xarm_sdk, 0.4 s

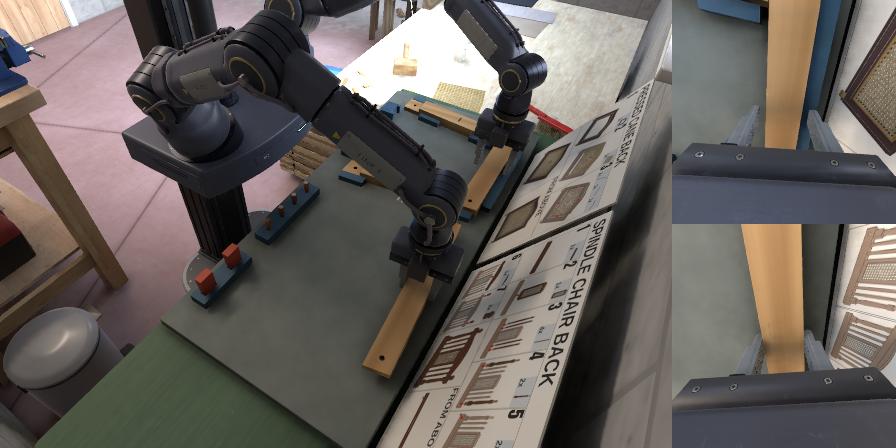R 629 -200 50, 0 0 -100, 100 8 0, 46. L 625 197 60, 0 0 -100, 100 0 0, 60. Base. Camera 752 -663 719, -37 56 -74, 84 54 0
right.set_servo_cartesian([628.8, -200.3, 49.9, -180.0, -0.1, 94.3])
right.set_gripper_position(352)
left.set_servo_cartesian([624.6, 196.8, 60.4, -179.9, -0.2, 89.9])
left.set_gripper_position(460)
base.move(0.0, 0.0, 0.0)

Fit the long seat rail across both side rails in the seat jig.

right.set_servo_cartesian([588.0, -142.5, 84.2, -181.0, -0.2, 93.8])
right.set_gripper_position(276)
left.set_servo_cartesian([583.3, 227.3, 101.4, -180.1, 0.2, 89.9])
